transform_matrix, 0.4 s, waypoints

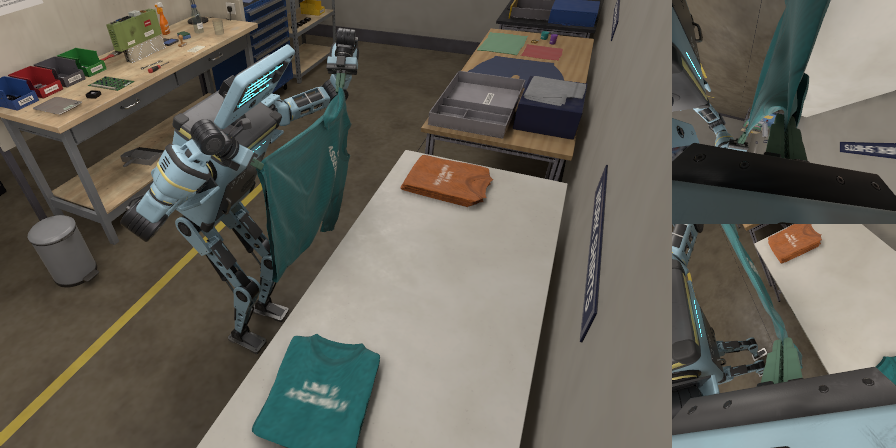R 391 -267 1283, 18 65 -74, 96 -26 1, 2. L 393 283 1291, 19 -72 -66, 97 26 0, 2. Base. Camera 1131 -1196 2013, -36 68 -64, 90 44 -3
right matrix: 0.190 0.965 0.183 0.391 0.714 -0.263 0.649 -0.267 0.674 0.007 -0.738 1.283; gripper: 0.002
left matrix: -0.174 0.966 0.193 0.393 0.642 0.260 -0.722 0.283 -0.747 -0.002 -0.665 1.291; gripper: 0.002
base: 0.000 0.000 0.000

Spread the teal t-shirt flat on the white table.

right matrix: 0.207 0.961 0.186 0.410 0.730 -0.278 0.624 -0.267 0.651 0.007 -0.759 1.227; gripper: 0.000
left matrix: -0.183 0.962 0.201 0.412 0.654 0.272 -0.706 0.283 -0.734 0.002 -0.679 1.234; gripper: 0.000
